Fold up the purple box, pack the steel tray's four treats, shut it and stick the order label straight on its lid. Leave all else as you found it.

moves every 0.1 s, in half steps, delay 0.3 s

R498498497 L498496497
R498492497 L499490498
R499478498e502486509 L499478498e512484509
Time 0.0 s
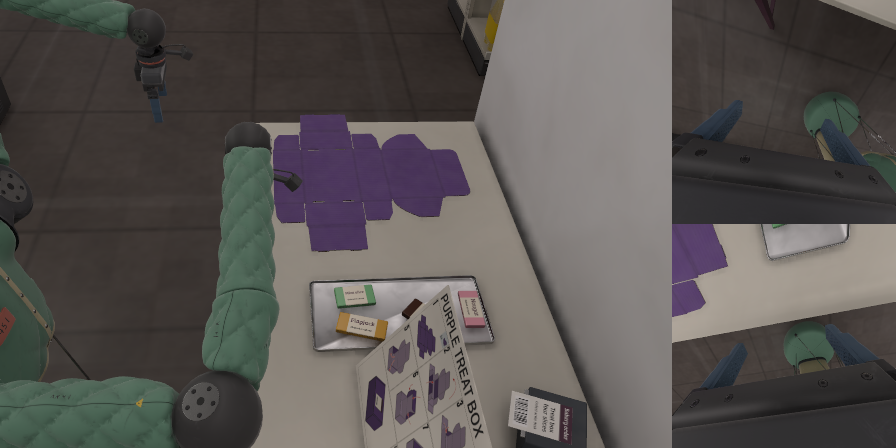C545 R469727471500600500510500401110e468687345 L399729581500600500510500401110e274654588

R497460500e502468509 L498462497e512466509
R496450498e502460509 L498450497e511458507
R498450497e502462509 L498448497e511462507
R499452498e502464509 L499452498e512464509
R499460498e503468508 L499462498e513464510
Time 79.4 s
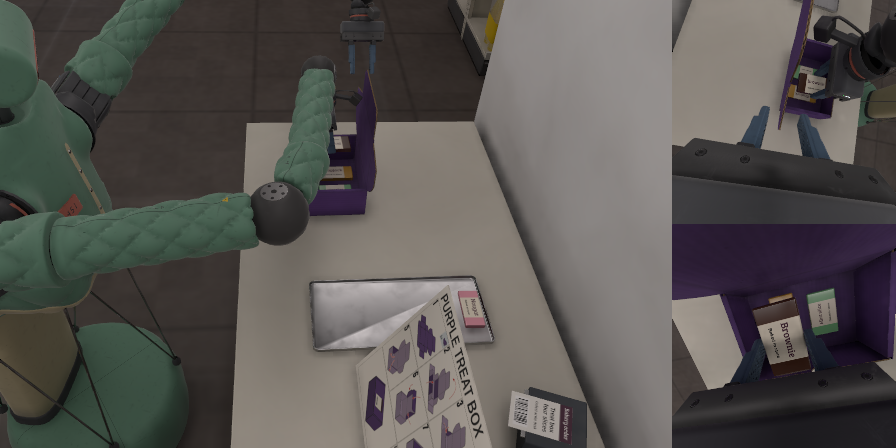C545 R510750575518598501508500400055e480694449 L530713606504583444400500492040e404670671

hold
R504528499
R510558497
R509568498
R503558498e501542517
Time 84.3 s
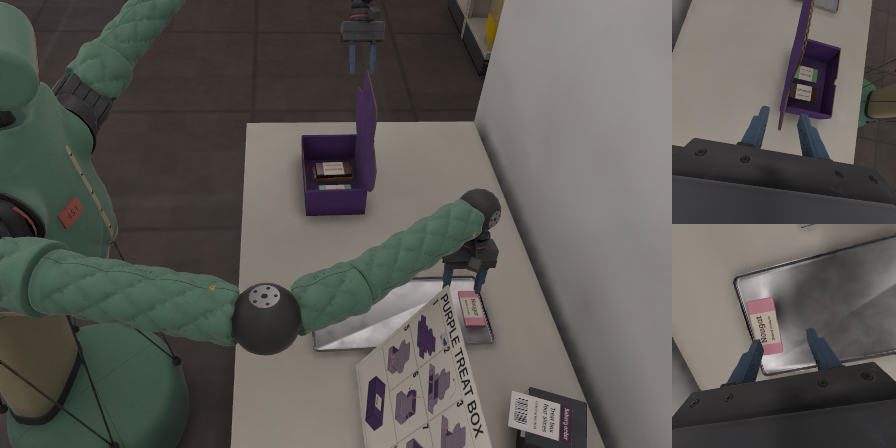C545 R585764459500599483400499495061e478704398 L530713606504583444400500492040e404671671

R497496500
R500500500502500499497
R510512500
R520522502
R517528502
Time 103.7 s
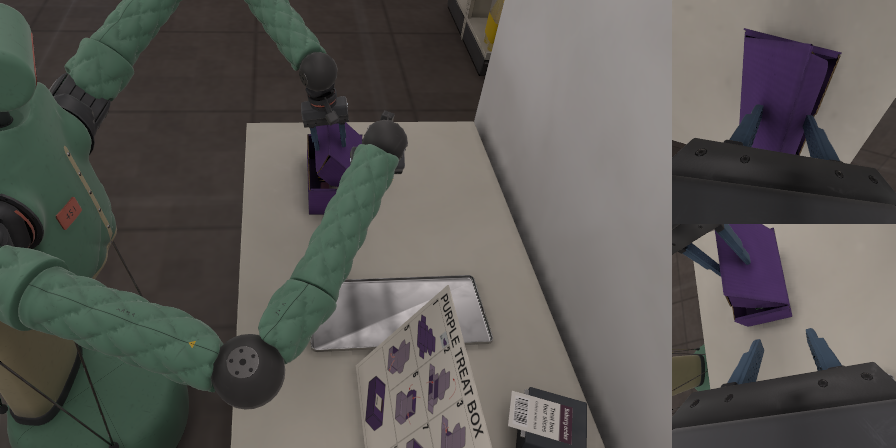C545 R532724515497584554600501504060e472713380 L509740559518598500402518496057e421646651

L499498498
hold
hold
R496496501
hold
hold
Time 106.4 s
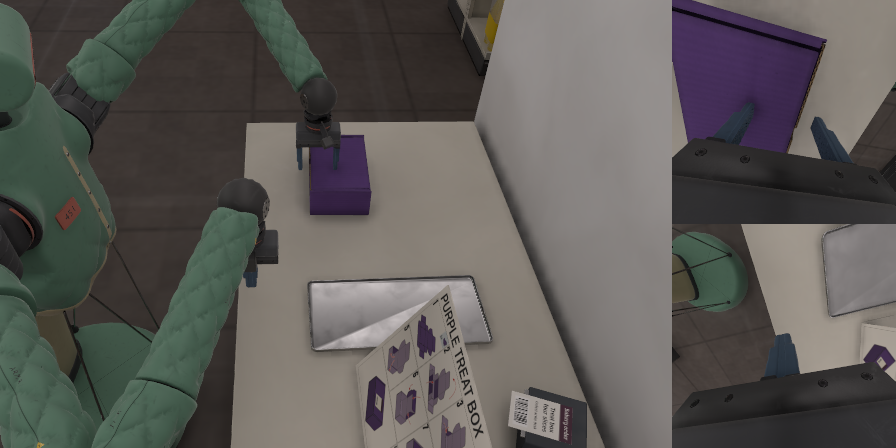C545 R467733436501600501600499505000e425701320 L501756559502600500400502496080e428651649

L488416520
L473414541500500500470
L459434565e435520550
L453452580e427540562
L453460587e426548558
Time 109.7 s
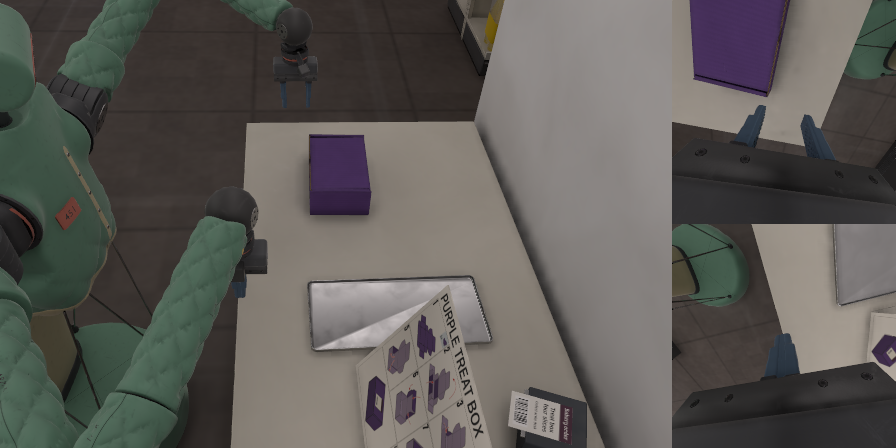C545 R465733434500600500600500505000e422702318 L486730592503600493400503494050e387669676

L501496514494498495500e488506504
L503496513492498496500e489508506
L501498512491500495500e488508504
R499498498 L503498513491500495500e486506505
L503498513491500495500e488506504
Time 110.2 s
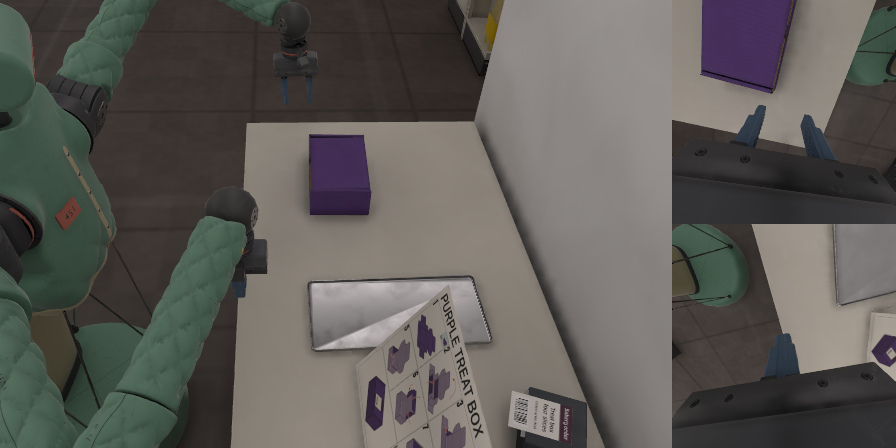C545 R465733434500600500600500505000e422702318 L487730596507599486400506493050e382674679

L503498513489500493500e488510504
L504500512489500493500e486514505
L506500511489500493500e489516506
L507500509489500493500e489514506
L506500508488500491500e491516505
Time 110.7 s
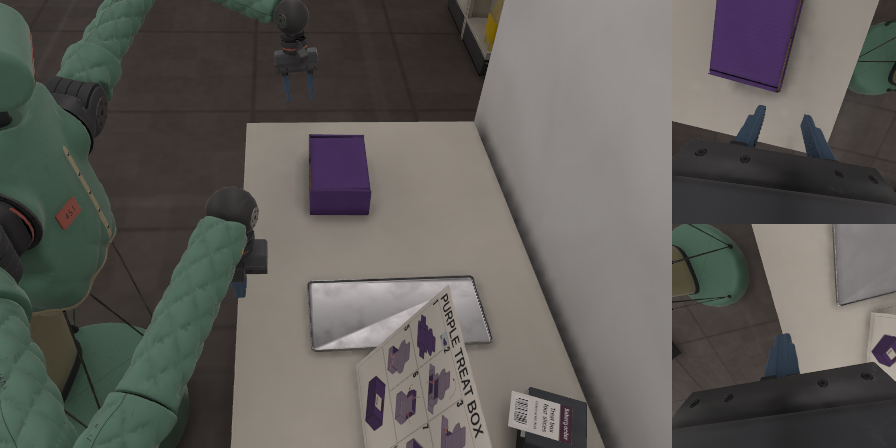C545 R465733434500600500600500505000e422702318 L489731600513596476401511493050e376680682

L506502508488502491500e491518505
L508500507488502491500e491516505
L508502504488502491500e492512503
L508502501488502491500e492510503
L510502500487502490500e497518502
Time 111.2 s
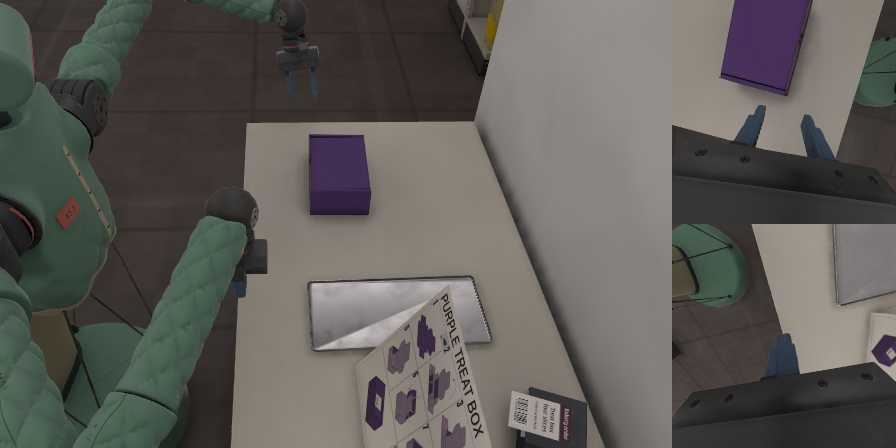C545 R465733434500600500600500505000e422702318 L492732602519592465402518492050e372689684

L510502497489504489500e501534504
L512502493489504489500e508544504
L515502491487504490500e509554505
L517502489487504490500e518568504
L519502485489506489500e520574502
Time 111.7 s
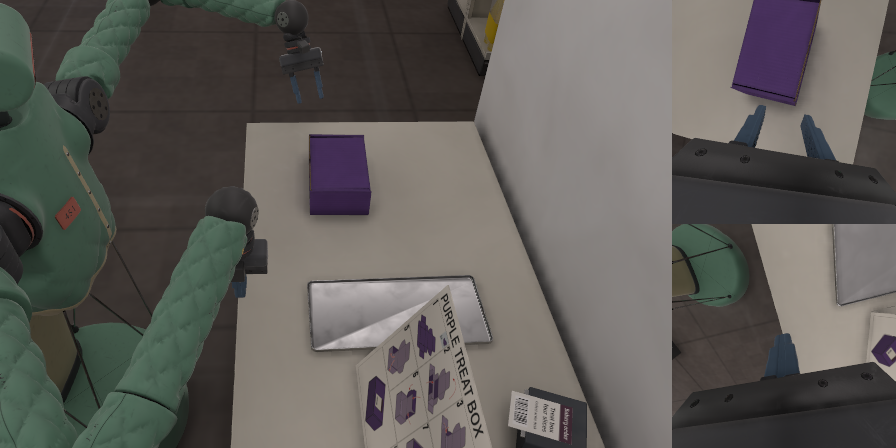C545 R465733434500600500600500505000e422702318 L497733601527585454404526492050e370694685

L521500481487506487500e524570499
L520500480486504488500e524572499
Re504502505 L520498477487506487500e526570498
Re504504505 L520496474490506487500e532566495
L524494469490506487500e536564495
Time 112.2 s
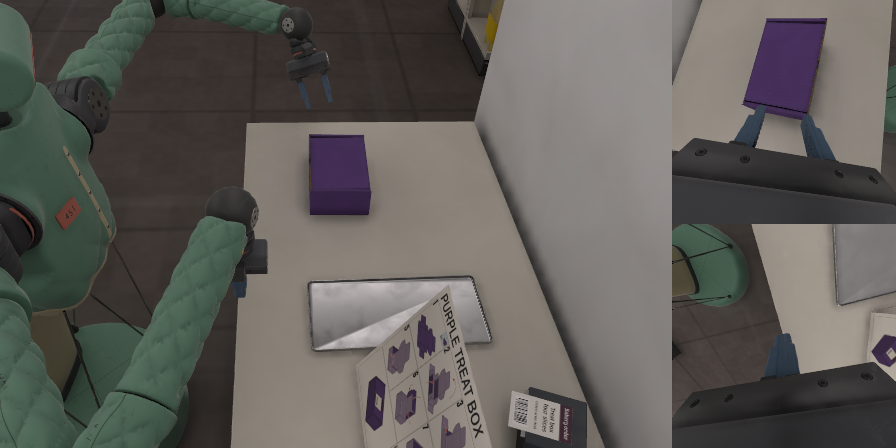C545 R465733434500600500600500505000e422702318 L503734597532576443406535493050e373705685

L531492461487508487500e547564492
L531490461489508486500e547552489
L526492462490508487500e543540490
L525490460490508487500e544534488
L528486458492506486500e546534487
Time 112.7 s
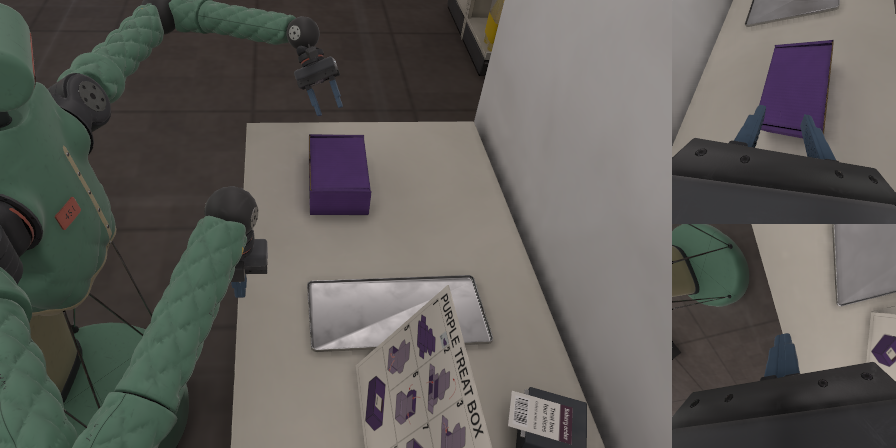C545 R465733434500600500600500505000e422702318 L511734589536566434411544495050e380716684

L527486456492506486500e549528485
L526484455493508488500e549526485
L526484455493508488500e551522484
L526482452495508486500e551518484
L523480452495508486500e552514482
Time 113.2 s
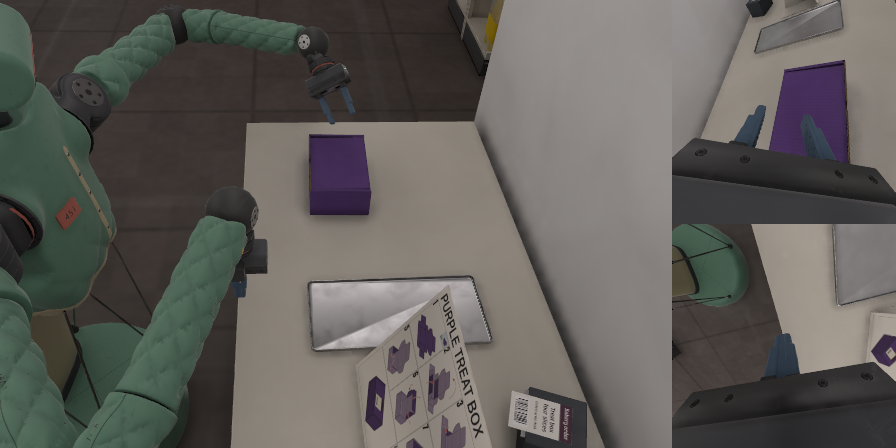C545 R465733434500600500600500505000e422702318 L519731578538556426416554497050e390722681

L522478450496508488500e548514483
L523478452496506488500e551508481
L522478450496506488500e551502481
L520478451497506487500e548506480
L519476452499508488500e546502482
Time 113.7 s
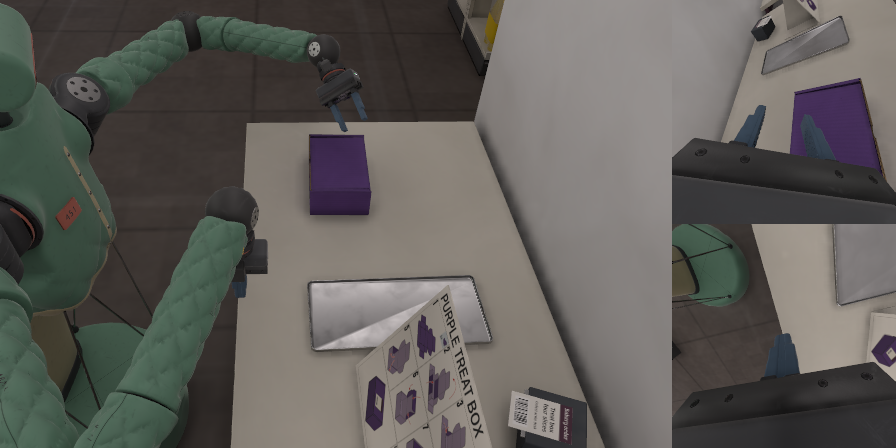C545 R465733434500600500600500505000e422702318 L526727565538548421423563501050e401724677

L517476454499508488500e548494480
L516476452499506488500e550492479
Re505498504 L514476453499506488500e544492481
L513476455500506490500e544494478
L511476459500504490500e540490479
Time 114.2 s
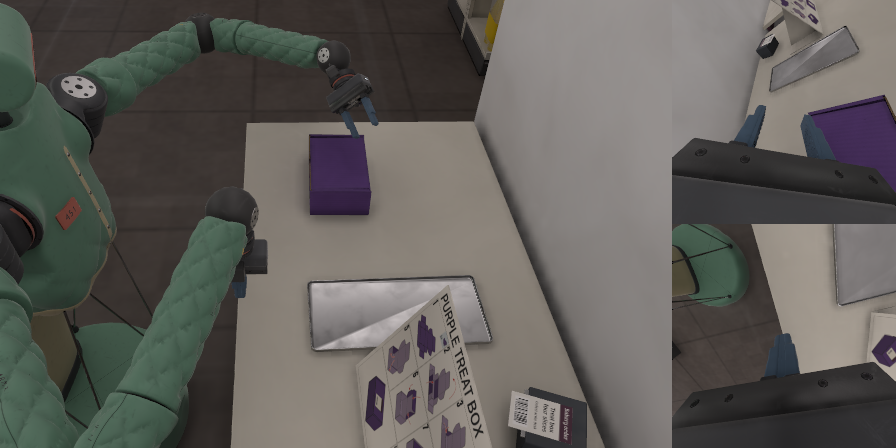C545 R465733434500600500600500505000e422702318 L532721552538542418430571504050e412722673

L509478460500504490500e540488479
L511478461500506490500e540486479
L511478461501506492500e540486479
L510478464501504492500e536484482
L507480467503504490500e532484483
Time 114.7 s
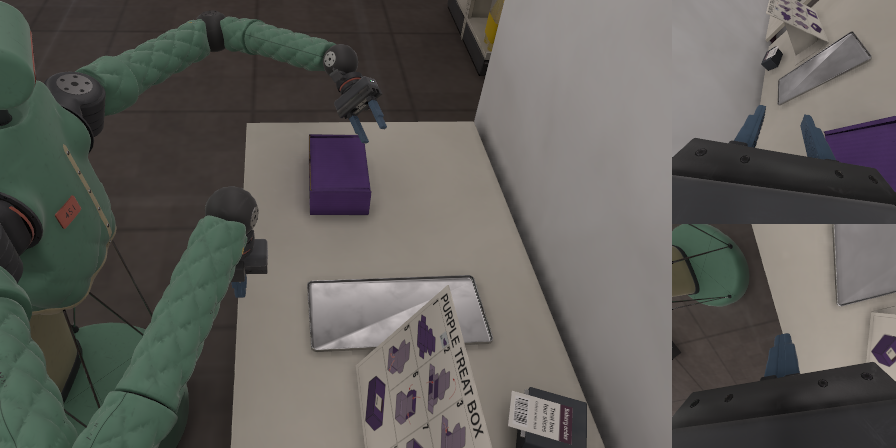C545 R465733434500600500600500505000e422701317 L535716541537538415438578508050e421718669

L505478468501504492500e532488480
L504478469501502492500e528480484
L503486475502502493500e526484485
L504482476502502493500e526486485
L504482476502502493500e527488479
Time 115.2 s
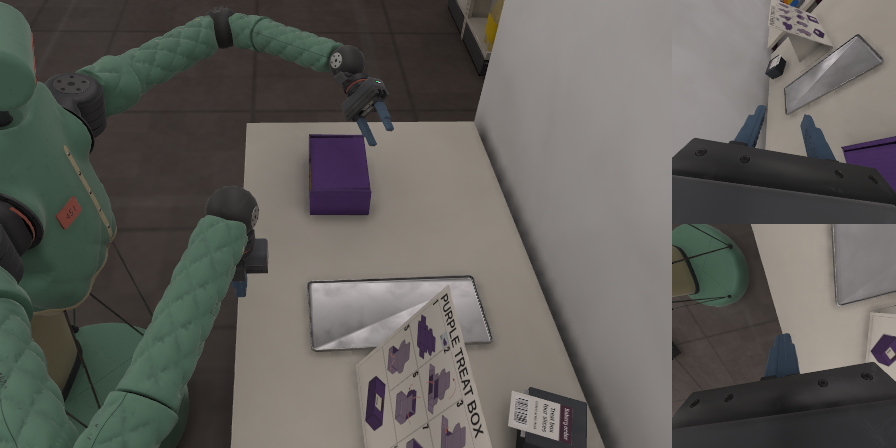C545 R465733434500600500600500505000e422701317 L538711532537536414444582511050e427712665

L503486478501502494500e526490485
L501488482502502496500e520492487
L501488484502502496500e521490484
L502488486502502496500e519492488
L502488486502502496500e516494488
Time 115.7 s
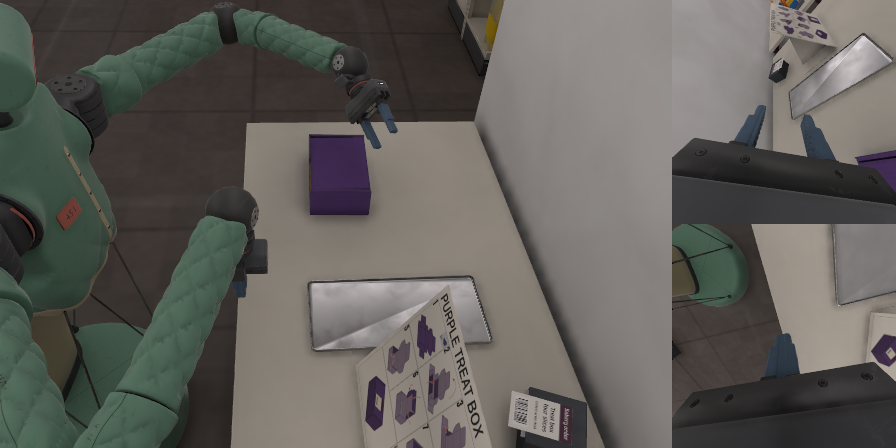C545 R465733434500600500600500505000e422701318 L540708527537536414449585513050e431708663

L500490487e517494489
L498494491500500497500e514500489
L498490494e513494490
L498498497
hold
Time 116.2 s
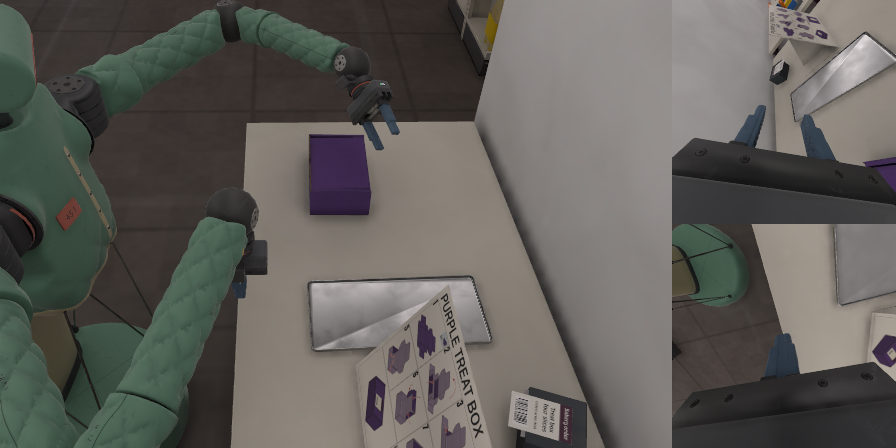C545 R465733434500600500600500505000e422701318 L540706524537535414452586515050e434705661

hold
hold
hold
L518508455
L540518411e581502437
L552526384e597496417
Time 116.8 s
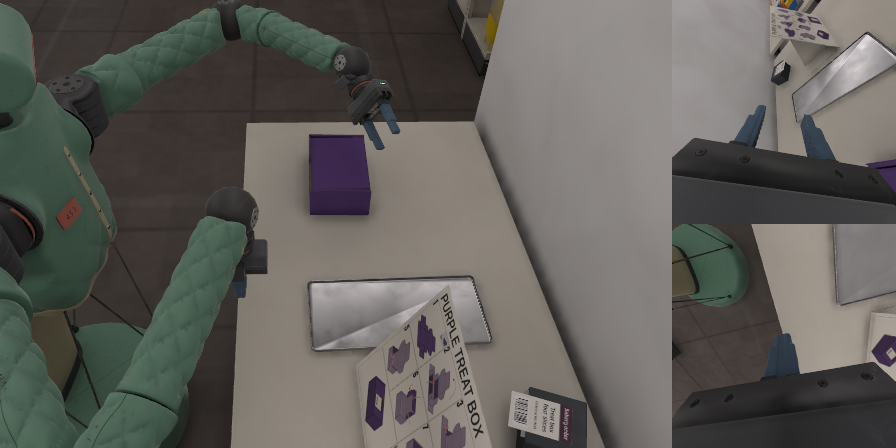C545 R465733434500600500600500505000e422701318 L540706523537535414452586515050e434705661

L552524384e594494412
L550524382e593498405
L550522382e591502399
L550528382e584506397
L552526381e583510388
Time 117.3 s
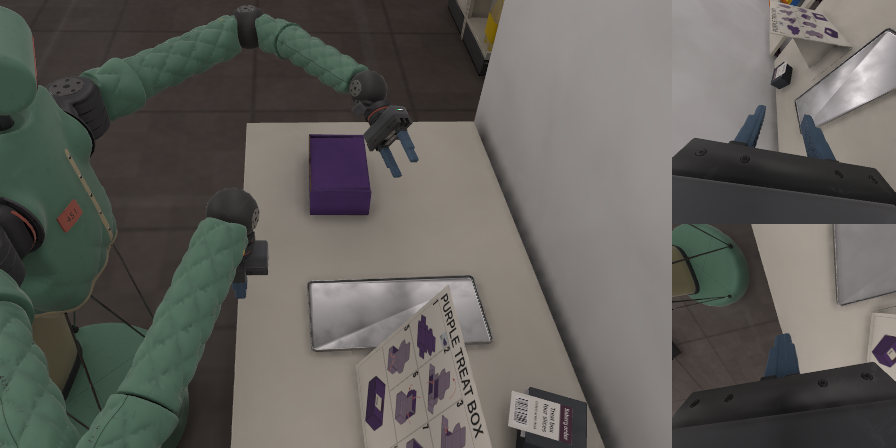C545 R465733433500600500600500505000e422701318 L553712499537535414452586515050e455703642

L553528383e576514385
L553526383499500498500e572514378
L553524385e565522376
L553524385e559532373
L552526384e554538367
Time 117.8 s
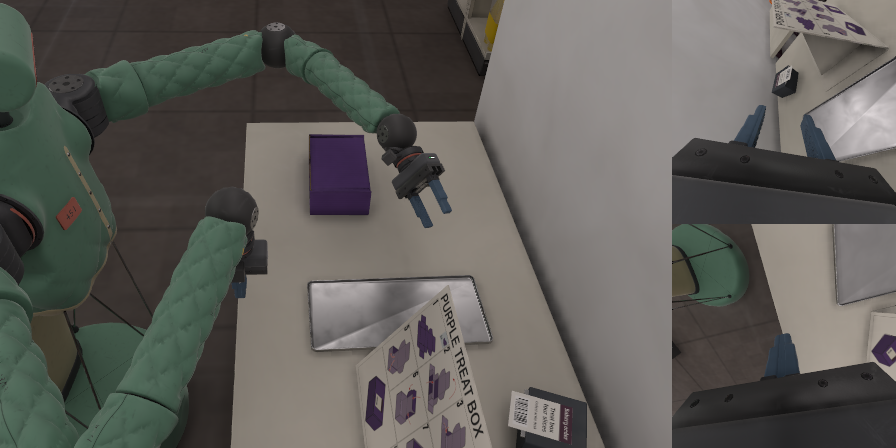C545 R465733433500600500600500505000e422701318 L567720467537536414452586515050e475703614

L552528384e547540362
L550530385e539546358
L547532388e533552353
L543538388500500500500e523556350
L536542396e512556356
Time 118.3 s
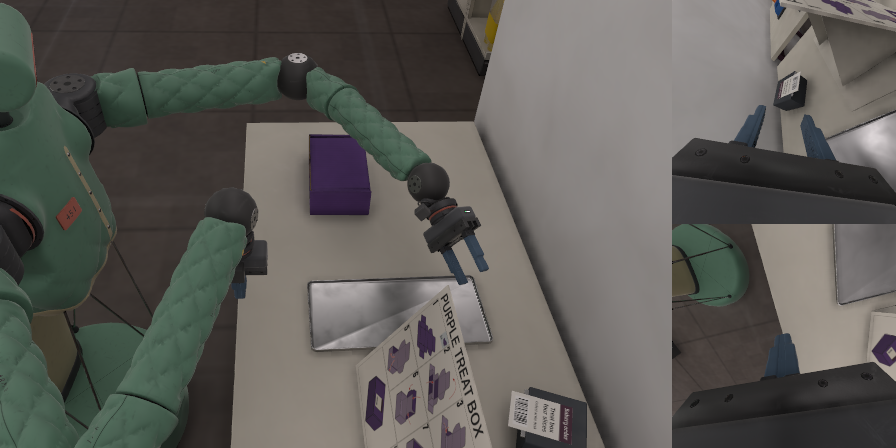C545 R465733433500600500600500505000e422701318 L582728435536535414452587515050e487709581

L527542414e505556372
L520532431e500548389
L509516465
hold
L498494504
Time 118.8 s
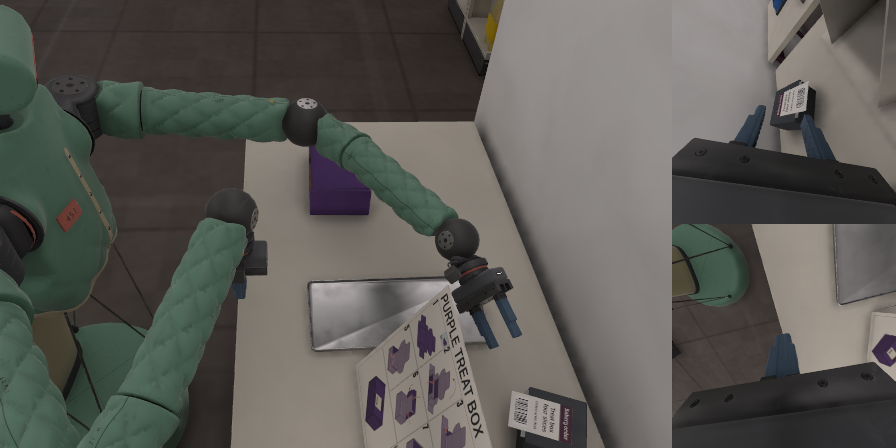C545 R465733433500600500600500505000e422701318 L593739407536536414452586516050e490719550

hold
L498502497500500500506
L499526483
L499550466
L504550456
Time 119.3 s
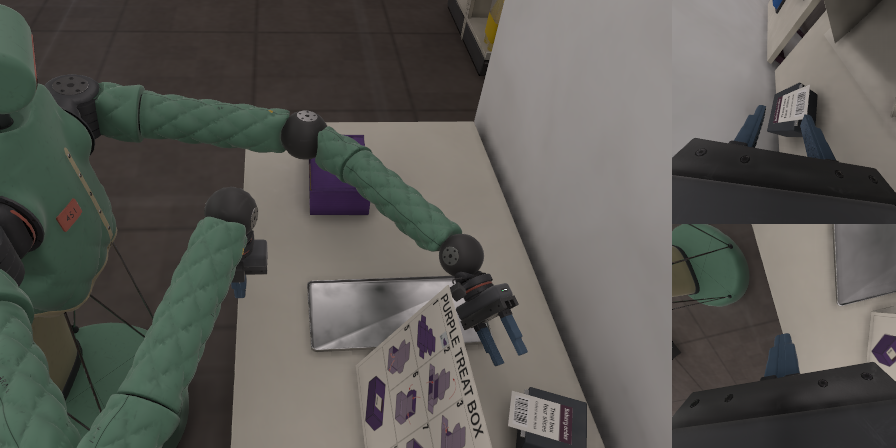C545 R465733433500600500600500505000e422701318 L593741404536535414452587515050e490720548

L513532455500498497500
L514520456
L513512462e481522404
L508506474e483514422
L503500488e486510443
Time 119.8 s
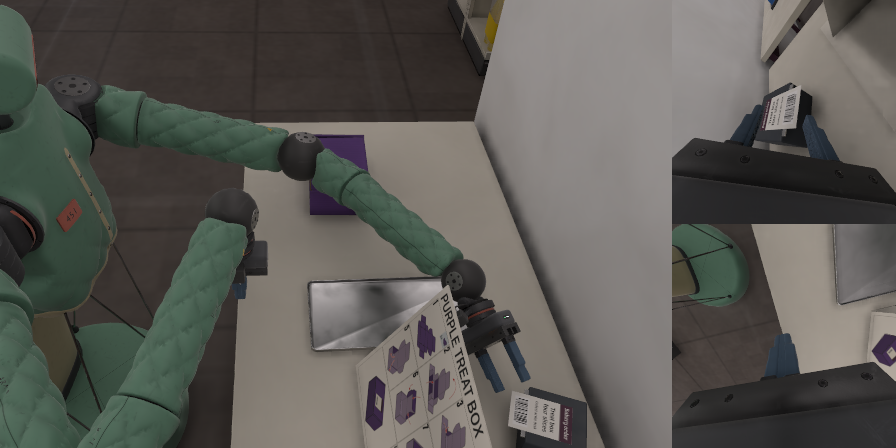C545 R465733433500600500600500505000e422701318 L596752393537535414453587516056e488729532

hold
L497494502
L494494502500500500460
L496494501500500500460
L497492502500500500460
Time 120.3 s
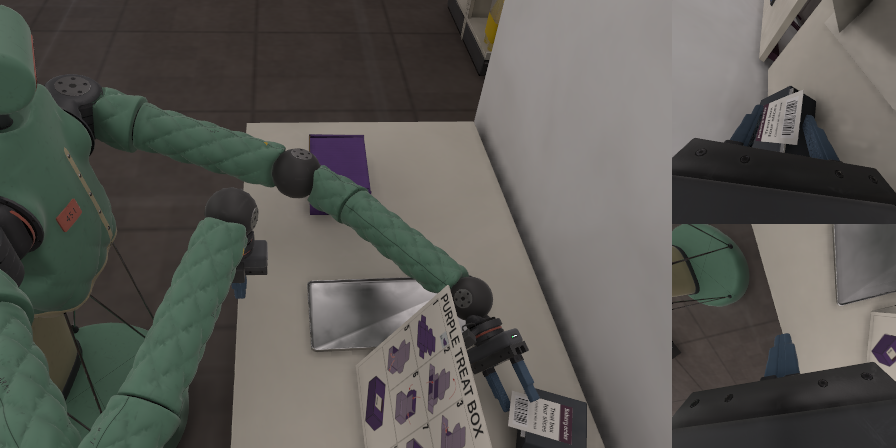C545 R465733433500600500600500505000e423701318 L598755388537535414453587515056e486730524

L495492504500500500464
L495492504
hold
hold
hold
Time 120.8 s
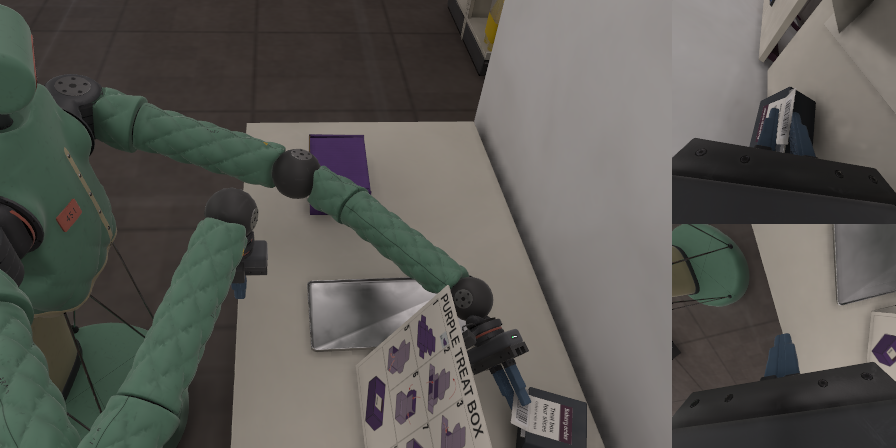C545 R465733433500600500600500505000e423701318 L598755388537536414452587516008e486730524

hold
hold
L498484501
L503474500
L504464499
L504462499
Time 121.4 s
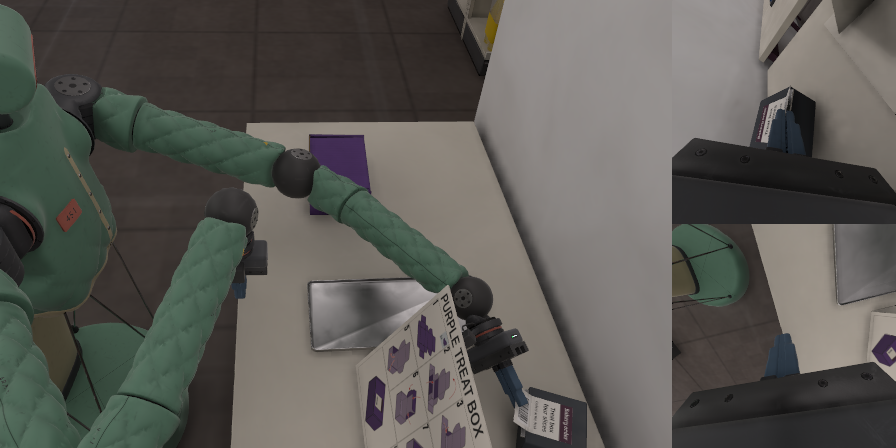C545 R465733433500600500600500505000e423701318 L598755388536536414452587516000e486730524

L506456501
L507448502
L504436502
L499434511
L489450551
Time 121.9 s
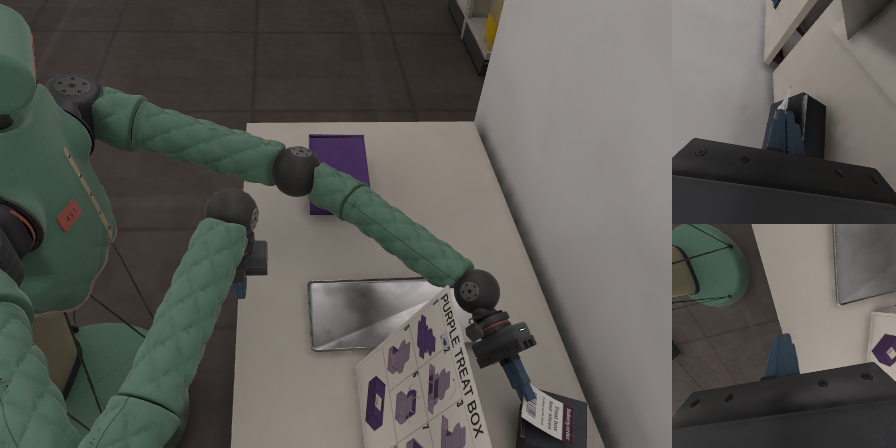C545 R465733433500600500600500505000e423701318 L601746387536536414452587516000e486724520

L482468600
L477478630
L471478632
L463482632e497510634
L454486627e489504633
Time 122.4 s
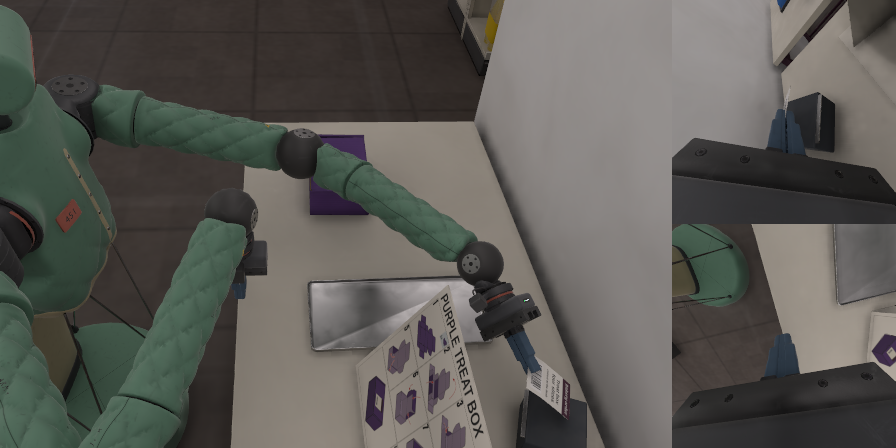C545 R465733433500600500600500505000e423701318 L599734401537536414452587515000e490720544

L444488627500498500500e482498636
L437492625500496500500e475496631
L432492624500496500500e467490630
R503498508 L427494618500494500500e459480626
R524498534 L423498616500492500500
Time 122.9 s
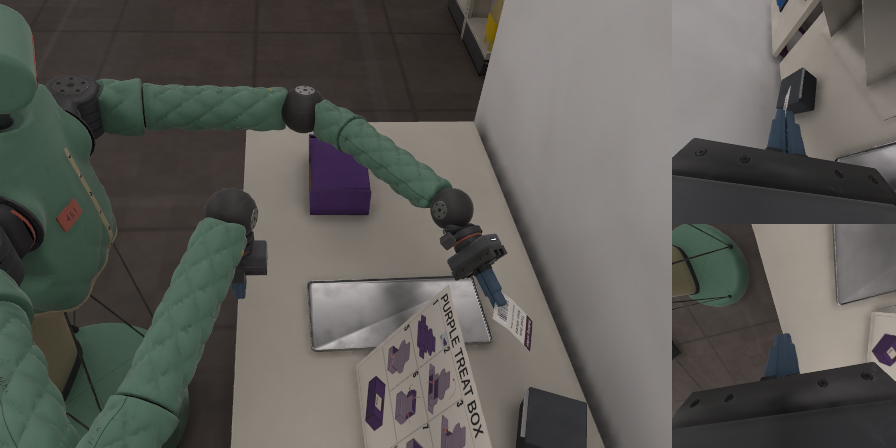C545 R465733433500600500600500504000e422701318 L588731435539535415452587514000e486716585

R549498566 L423498613500492500500e450474612
R569502588 L427500615501492502500e442478608
R577502600 L424498617500492503500e435480606
R577500602 L420500615498492501500
R577498602e590500600 L417498615500492500500
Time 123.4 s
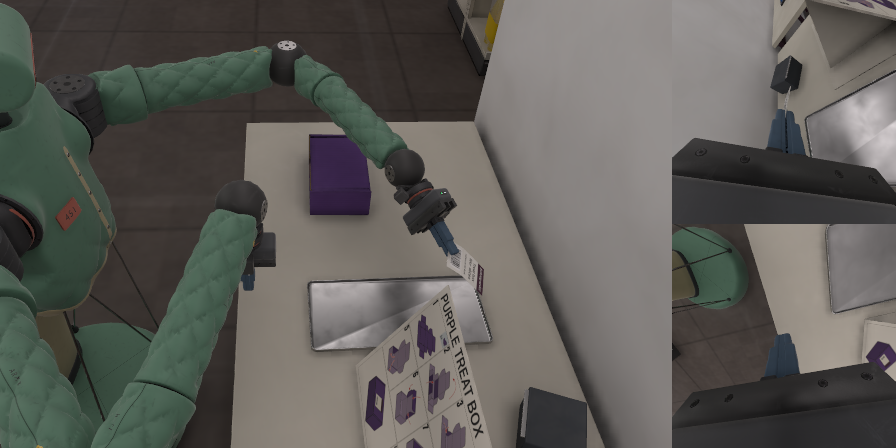C545 R472733443500600500600500505000e436700328 L569731466545535418452587511000e472705620

R576496601e583494603 L420496613500492500500
R577500600e577500605 L420500613500492500500
R577502600e569506606 L421502610501492502500
R579500598502502499500e563502608 L422498611501492502500
R579500598e559502611 L422498611500492500500
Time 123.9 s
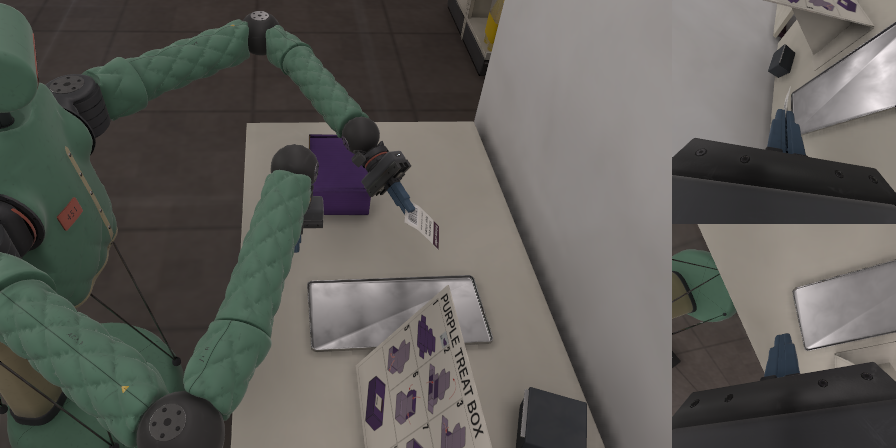C545 R492734467499600500600501505000e455699349 L551730494551535421451587506000e454704644

R577502600e553500614 L422502611500492500500
R572502599500500497500 L425502609500492500500
R573504603 L426504613500492500500
R565504607 L430508612500492500500
R559508609e532504629 L437512607501492502500
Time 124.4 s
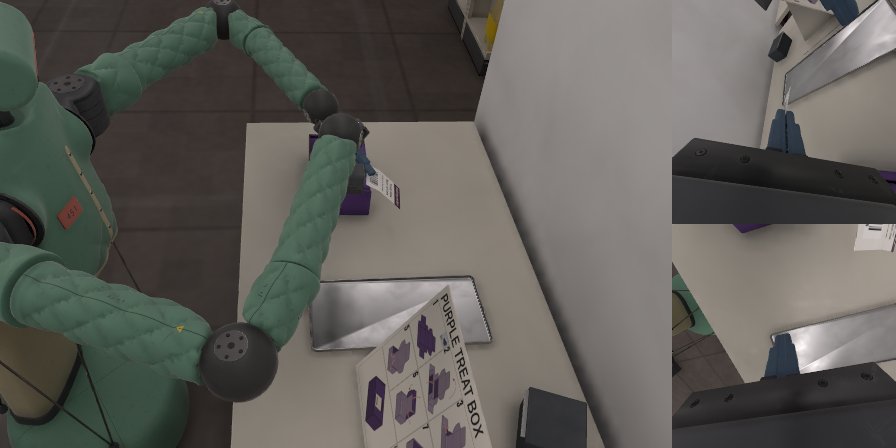C545 R515735498499600500600501504000e473698383 L529731528558535426450587502000e417707671

R552512609e526506632 L447510592503494500500
R544512605e519510629 L459506568502496499500
R536512591e512510613 L477504536
R527510570e506504592 L492500509
R516504533e503506556
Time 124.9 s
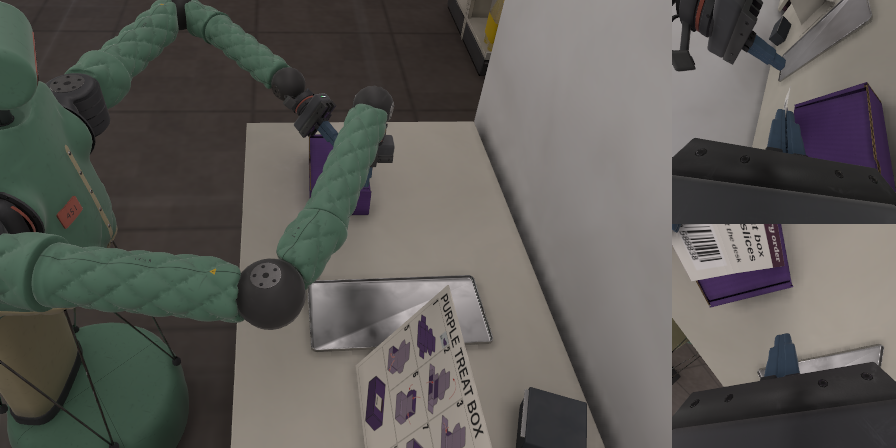C545 R532738527499600499600501504000e481698415 L513734557563535430450587499000e386709683

R505498509 L498496494
hold
hold
hold
hold
